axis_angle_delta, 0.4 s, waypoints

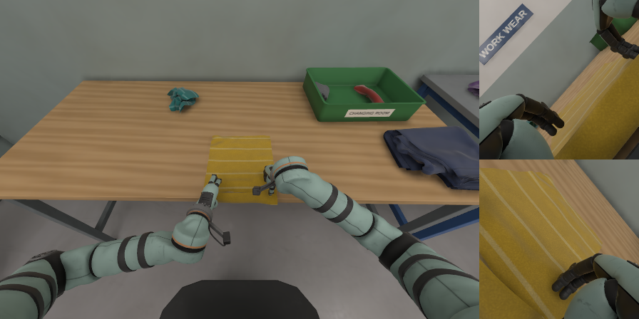R 455 -97 17, -8 -1 -100, 99 8 -8, 40, tips 13 13 105, 18 66 105, 3 66 106. L 428 73 23, 52 -7 -85, -84 12 -53, 55, tips 12 -5 104, 18 -73 106, 3 -73 105. Base. Head 0 43. Camera 151 0 541, 62 0 -78, 0 -100 0

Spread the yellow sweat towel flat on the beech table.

right position: 0.0 0.0 0.0; gripper: 4.1; thumb: 0.0 0.0 0.0; index: 0.0 0.1 0.0; middle: 0.0 0.0 0.0
left position: 0.0 0.0 1.0; rotation: -0.01 -1.00 0.00 0.9; gripper: 5.6; thumb: 0.0 0.0 0.0; index: 0.0 -0.1 0.0; middle: 0.0 0.0 0.0
base: 0.0 0.0 0.0
